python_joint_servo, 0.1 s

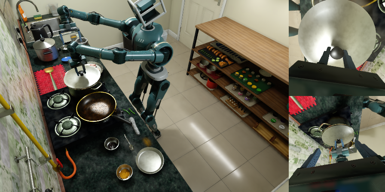R joints 101 40 -67 67 -67 98 134, 548 -191 1275, 7 55 -83, -99 11 -1, 110. L joints 104 -3 -100 44 -72 93 136, 572 -6 1128, -1 0 -100, 100 1 -1, 39. Torso joints 466. Base. Camera 705 1129 1992, -34 -60 -72, -87 49 0
right.servo_j([1.762, 0.690, -1.176, 1.174, -1.161, 1.711, 2.336])
right.gripper.move(0.110)
left.servo_j([1.820, -0.046, -1.748, 0.764, -1.257, 1.623, 2.373])
left.gripper.move(0.039)
torso.move(0.466)
base.move(0.000, 0.000, 0.000)

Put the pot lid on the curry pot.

right.servo_j([1.762, 0.690, -1.177, 1.175, -1.161, 1.711, 2.337])
left.servo_j([1.820, -0.043, -1.749, 0.772, -1.258, 1.620, 2.377])
left.gripper.move(0.029)
